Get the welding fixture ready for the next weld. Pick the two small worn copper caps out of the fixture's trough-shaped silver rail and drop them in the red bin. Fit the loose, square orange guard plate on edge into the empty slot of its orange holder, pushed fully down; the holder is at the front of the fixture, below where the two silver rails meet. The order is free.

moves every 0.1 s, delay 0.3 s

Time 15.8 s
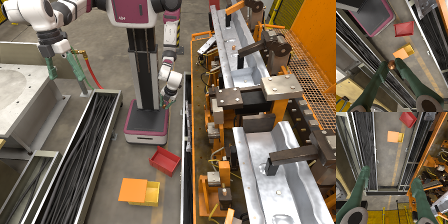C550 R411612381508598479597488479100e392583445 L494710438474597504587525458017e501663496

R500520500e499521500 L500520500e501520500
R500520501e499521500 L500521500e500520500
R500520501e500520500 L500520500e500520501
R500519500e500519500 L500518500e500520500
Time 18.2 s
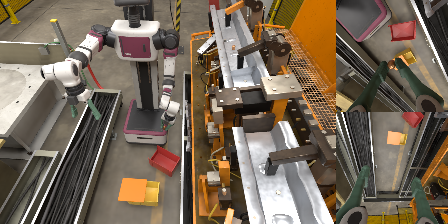C550 R411666381508598479597488479100e392637445 L494764438474597504587525458017e501717496

R500509501e500510500 L500509500e500513500
R500506501 L500506500e501508500
R500503500
hold
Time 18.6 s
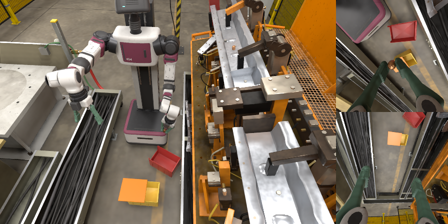C550 R411673381508598479597488479100e392644446 L494771438474597504587525458017e501726496

hold
hold
L500501500
R500503500 L500503500
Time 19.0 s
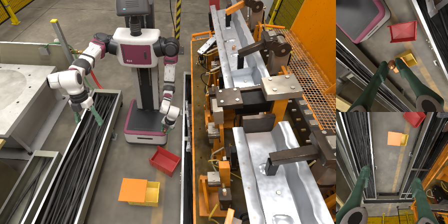C550 R411674381508598479597488479100e392645446 L494772438474597504587525458017e501728496

R500506500e499507500 L500506500e500506501
R500509500e500510500 L500509500e500511501
R500512500e500512500 L500512500e500514501
R500514500e499515500 L500515500e500515501
R500518500e499519500 L500518500e500518501
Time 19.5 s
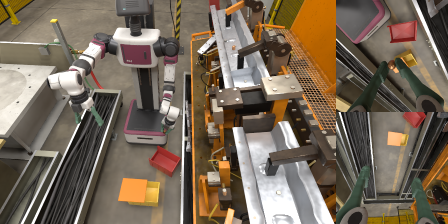C550 R411676381508598479597488479100e392647446 L494774438474597504587525458017e501729496

R500521500e499522500 L500521500e500520501
R500524500e499524500 L500523500e500521501
R500525500e499526500 L500525500e500521501
R500523500e499524500 L500523500e500521501
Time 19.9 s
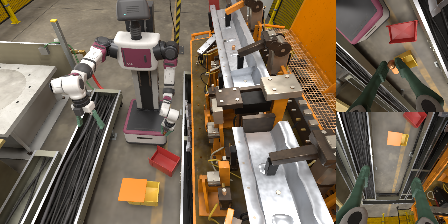C550 R411683381508598479597488479100e392654446 L494780438474597504587525458017e501735496

R500521501e499522500 L500521500e500520501
R500520501e499521500 L500520500e500520501
R500520500e500520500 L500520501e500520501
R500519500e500518500 L500518500e500520501
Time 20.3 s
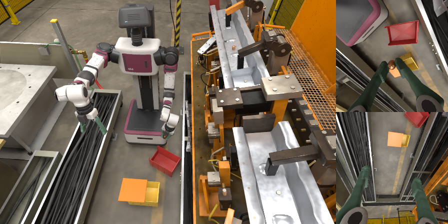C550 R411693381508598479597488479100e392664445 L494791438474597504587525458017e501745496

R500519500e500519500 L500518500e500520500
R500520500e500521500 L500520500e500520500
R500520500e500520500 L500520500e500520500
R500519500e500519500 L500519500e500520500
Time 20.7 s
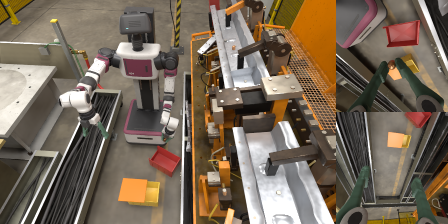C550 R411702381508598479597488479100e392674445 L494800438474597504587525458017e501754496

R500519500e500520500 L500520500e500520501
R500519500e499520500 L500520500e500520501
R500520500e499520500 L500519500e500520500
R500519500e500519500 L500518500e500520500
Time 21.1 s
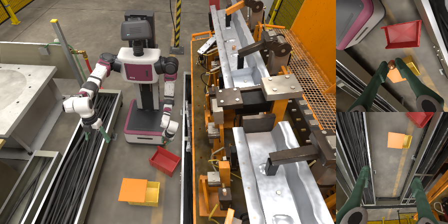C550 R411711381508598479597488479100e392682445 L494809438474597504587525458017e501763496

R500520500e499521500 L500520500e500520501
R500520500e499521500 L500520500e501520501
R500520501e499520500 L500519500e501520501
R500519500e500519500 L500519500e500520500
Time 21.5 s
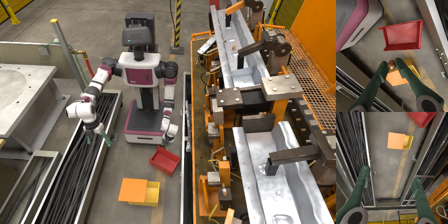C550 R411720381508598479597488479100e392691445 L494818438474597504587525458017e501772496

R500520500e500520500 L500521500e500520501
R500520500e499520500 L500520500e500520501
R500519500e500520500 L500518500e500520500
R500519500e500520500 L500519500e500520501
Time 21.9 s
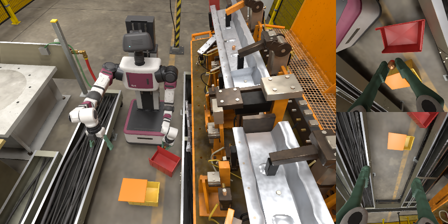C550 R411729381508598479597488479100e392700445 L494827438474597504587525458017e501781496

R500519500e499520500 L500519500e500520500
R500520500e499520500 L500520500e500520501
R500520500e499520500 L500520500e500520501
R500520500e499520500 L500520500e500520501
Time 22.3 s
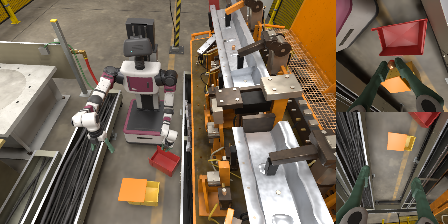C550 R411738381508598479597488479100e392709445 L494836438474597504587525458017e501789496

R500519501e499520500 L500519500e500520501
R500518501e500519500 L500518500e500520500
R500519500e500519500 L500519500e500520500
R500521500e499521500 L500521500e501520501
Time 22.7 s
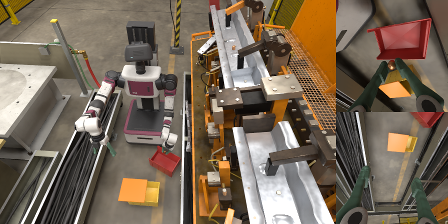C550 R411747381508598479597488479100e392718445 L494845438474597504587525458017e501798496

R500520500e499520500 L500520500e501520501
R500520500e500520500 L500520500e500520501
R500519500e500519500 L500519500e500520501
R500519500e500519500 L500518500e500520500
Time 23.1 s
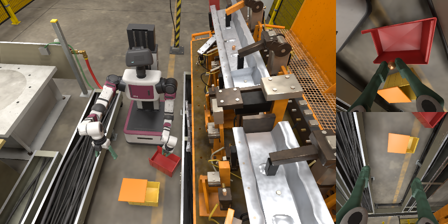C550 R411756381508598479597488479100e392727445 L494854438474597504587525458017e501807496

R500516500e500517500 L500516500e501520500
R500513500e501513500 L500514500e501520500
R500510500e500510500 L500510500e501515500
R500507500 L500507500e500508500
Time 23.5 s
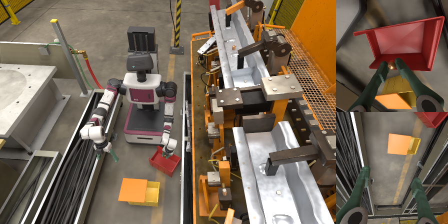C550 R411765381508598479597488479100e392736445 L494862438474597504587525458017e501816496

R499504500 L500504500e500503500
hold
hold
hold
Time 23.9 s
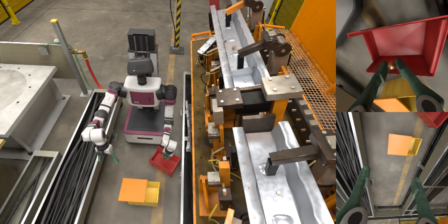C550 R411769381508598479597488479100e392740446 L494867438474597504587525458017e501823496

L501510501
L503520501
L503526501
L502527501
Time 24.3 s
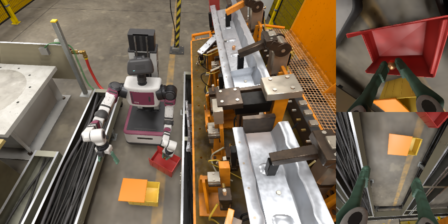C550 R410770381508598479597488479100e392741446 L494868438474597504587525458017e501823496

L501525500
L501521500499500500527
L500511500
L500503500
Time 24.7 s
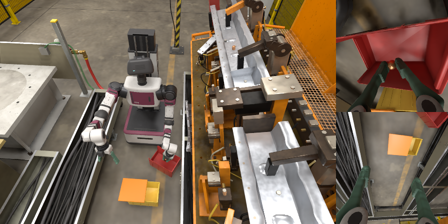C550 R410770381508598479597488479100e392741446 L495880438474596505587525458017e502823497

hold
hold
hold
hold
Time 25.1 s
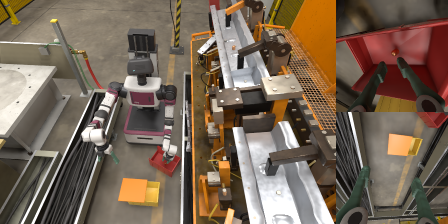C550 R410770381508598479597488479100e392741446 L495884438474597504587525458030e502823497

hold
hold
hold
hold
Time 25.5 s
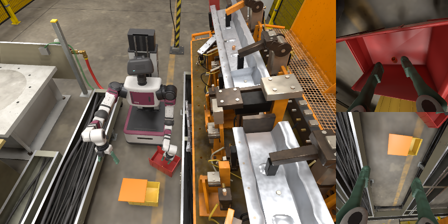C550 R411770381508598479597488479100e392741446 L495884438474597504587525458044e502823497

hold
hold
L500498500
L500489500
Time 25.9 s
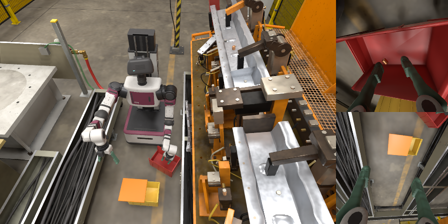C550 R411770381508598479597488479100e392741446 L495884438474597504587525458044e502823497

L499478499
L497467496500499501500
L494460490500497502520
L487464477500494504500
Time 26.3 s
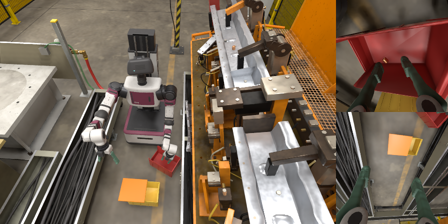C550 R411770381508598479597488479100e392741446 L495880438474597503587525458044e502823497

L480472465500491507500
L478475460500490509500
L477476460499490510500
L476475460498490510500
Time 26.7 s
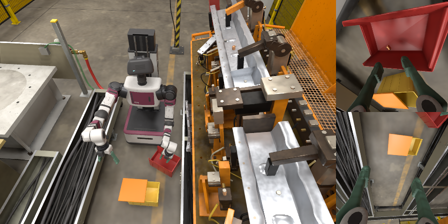C550 R411770381508598479597488479100e392741446 L491865430470595501589528464048e502822493

L477475461498490510500
L477474461497490511500
L477473461497490512500
L477473461497490512500
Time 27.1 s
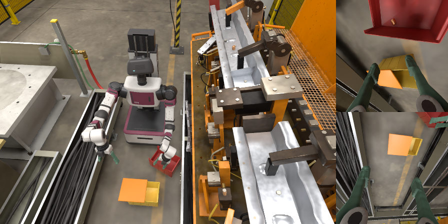C550 R410770381508598479597488479100e392741446 L481854412457590493588541477064e504816478

L476473461496490512500
L477472461496490513500
L477471462496491513500
L478472464495491513500
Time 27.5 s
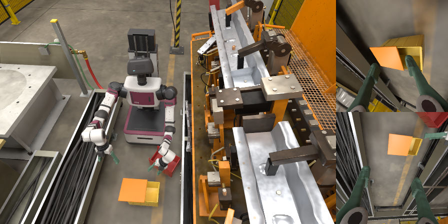C550 R411770381508598479597488479100e392741446 L471842394444581482583555488064e504809467

L479474466495491512500
L483478473496493510500
L488484481497495508500
L495492490
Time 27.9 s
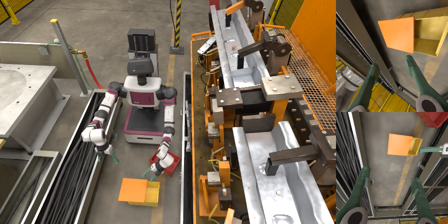C550 R410770381508598479597488479100e392741446 L462830378433567469572569495064e502800457

L499498497498499501500
hold
hold
L500500500500500500500
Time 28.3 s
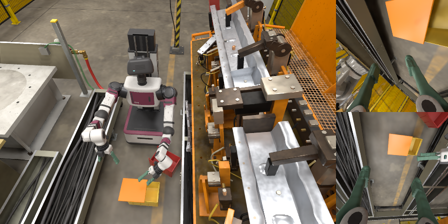C550 R410770381508598479597488479100e392741446 L458824370429560463566575496064e501795453

R500503500e500504500 L500503500e500502499
R500509500e500510500 L500509500e500509499
R500516500e500516500 L500515500e500516500
R501521500e499522500 L500521500e500519500
